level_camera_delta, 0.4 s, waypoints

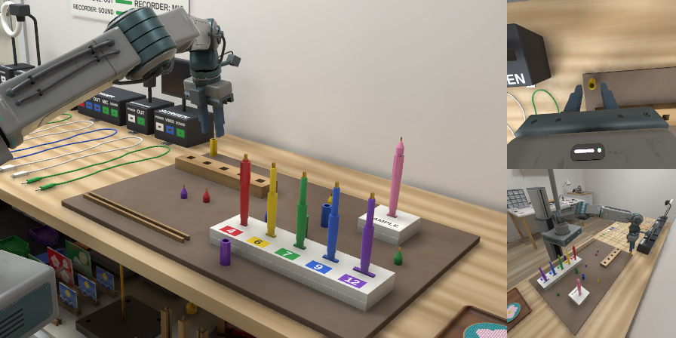R -83 404 1355, 11 99 13, 77 0 -64, 34. Camera 1281, 1 35 94, 100 -3 0

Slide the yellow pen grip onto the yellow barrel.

R503536501
